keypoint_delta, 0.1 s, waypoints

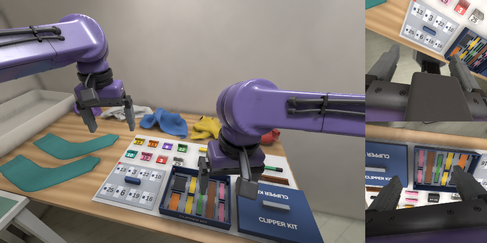R 98 335 208, 0 100 0, -100 0 -6, 94. L -192 269 347, 0 100 0, 100 0 6, 94. Base. Camera 521, 0 59 81, 100 0 0

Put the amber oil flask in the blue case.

R499500499501499501501500501 L499500499499499501499500501 B521499460
